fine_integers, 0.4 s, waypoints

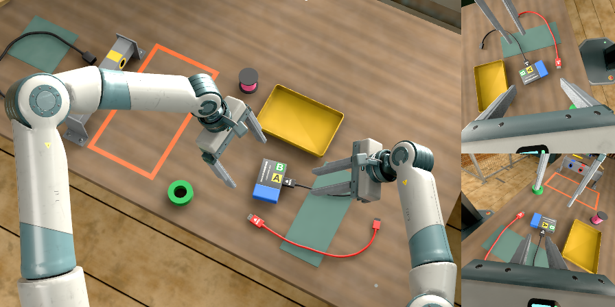R 692 76 94, -32 60 -73, 85 52 6, 38. L 629 238 110, 7 -36 -93, -100 -8 -5, 119. Camera 84 -197 1734, 30 27 -92, 61 -79 -3
69198,7579,9384,-11738,-21667,-5379,3800,62910,23785,11027,21109,-19734,4514,11901

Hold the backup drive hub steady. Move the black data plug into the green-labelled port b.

69372,10113,5953,-13208,-19456,-6120,3800,64262,20939,6225,23521,-16108,5248,11900
